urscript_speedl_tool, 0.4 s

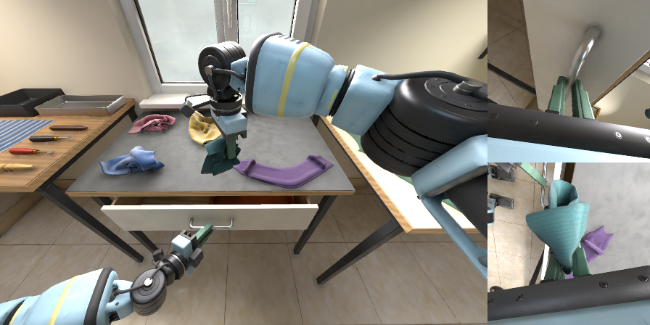R -38 283 347, 0 100 0, -44 0 90, 11. L -116 531 243, 47 30 83, 0 -94 34, 12. Base. Head 0 43. Camera 610, 0 68 73, 100 0 0

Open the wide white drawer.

speedl(in_tool([0.000, 0.000, 0.000, 0.00, 0.00, 0.00]), a=5) # right
rq_move(242) # right
speedl(in_tool([-0.036, -0.026, -0.066, 0.00, 0.00, 0.00]), a=5) # left
rq_move(255) # left
set_base([0.000, 0.000, 0.000])
set_head([0.00, 0.00])
